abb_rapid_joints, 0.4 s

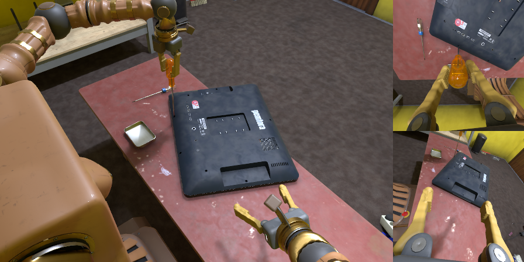R joints 129 42 8 115 58 -36 19, 434 -180 220, 27 84 -47, 96 -25 9, 100. L joints 91 52 93 85 90 93 47, 523 336 246, 1 0 -100, 23 -97 0, 31. Torso joints 71. Camera 111 -383 846, 39 55 -74, 81 -59 -1
T_ROB_R: MoveAbsJ [129.5,41.7,7.7,115.1,58.1,-35.8,18.7], vmax, fine, tool0;
T_ROB_R: g_MoveTo 100.0;
T_ROB_L: MoveAbsJ [91.1,51.8,92.8,85.0,89.6,92.6,46.6], vmax, fine, tool0;
T_ROB_L: g_MoveTo 31.4;
Set_torso [70.6];

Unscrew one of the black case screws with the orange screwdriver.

T_ROB_R: MoveAbsJ [129.3,41.7,7.8,115.0,58.2,-35.7,18.6], vmax, fine, tool0;
T_ROB_L: MoveAbsJ [90.2,51.7,93.3,84.8,89.2,92.6,107.7], vmax, fine, tool0;
T_ROB_L: g_MoveTo 21.9;
Set_torso [71.6];
